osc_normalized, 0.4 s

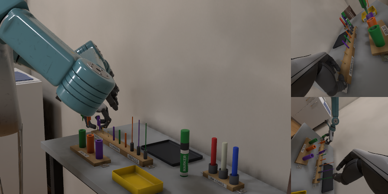R 403 -151 998, 42 -7 -91, 55 81 19, 4, tips 15 33 124, 15 60 125, 7 44 74. L 517 168 805, 7 -8 -99, -66 74 -10, 5, tips 18 -32 106, 18 -61 108, 6 -44 74. Base. Camera -284 -1341 1384, 54 80 -26, 83 -55 1

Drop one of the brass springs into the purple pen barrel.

[0.030, -0.189, 0.037, 0.183, 0.389, -0.098, 0.91, 0.000, 0.000, 0.000, 0.000, 0.000, 0.000, 0.000, 0.000, 0.000, 0.000, 0.000, 0.000, 0.000, 0.000, 0.000, 0.88, 0.000, 0.000, 0.000, 0.000, 0.000, 0.000, 0.000, 0.000, 0.000, 0.000, 0.000, 0.000]
